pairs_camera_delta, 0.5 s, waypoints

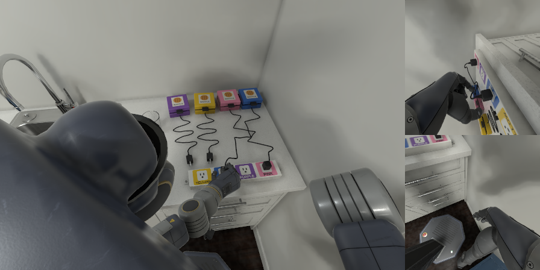R 267 467 418, -53 60 60, 60 -24 77, 96, tips 15 -12 123, 21 106 124, 4 106 125, -13 107 122, -28 104 102. L 75 132 650, -9 -31 95, -98 17 -3, 27, tips 15 -17 124, 15 -76 125, 6 -43 74, -10 -40 66, -21 -39 59. Base. Head 48 51. Camera 678, 0 -63 -78

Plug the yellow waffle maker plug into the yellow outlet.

R: position x=-1 y=-1 z=+1 rotation rx=-0.1 ry=+0.1 rz=+0.0 | L: position x=-26 y=-50 z=+0 rotation rx=-30.3 ry=+6.8 rz=-3.7 grip=-1 thumb thumb_x=+0 thumb_y=+0 thumb_z=+0 middle middle_x=+0 middle_y=+0 middle_z=+0 ring ring_x=+0 ring_y=+0 ring_z=+0 little little_x=+0 little_y=-1 little_z=-1 | base forward=+0 left=+0 turn_left=+0.0 | head pan=-0.1 tilt=+0.0
